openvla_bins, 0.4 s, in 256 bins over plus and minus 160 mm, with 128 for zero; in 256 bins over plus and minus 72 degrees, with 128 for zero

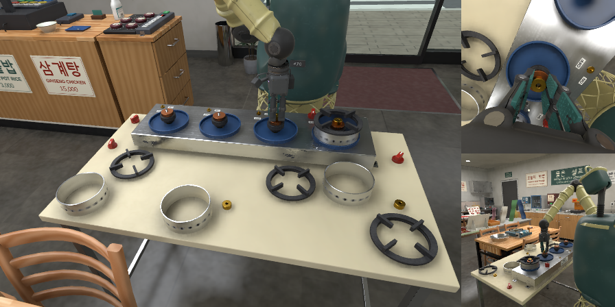R 153 -136 988, 6 77 63, 0 -63 77, 26. Base. Camera 665, -6 -78 -62

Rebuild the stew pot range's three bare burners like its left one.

128 128 129 128 127 127 85 128 128 128
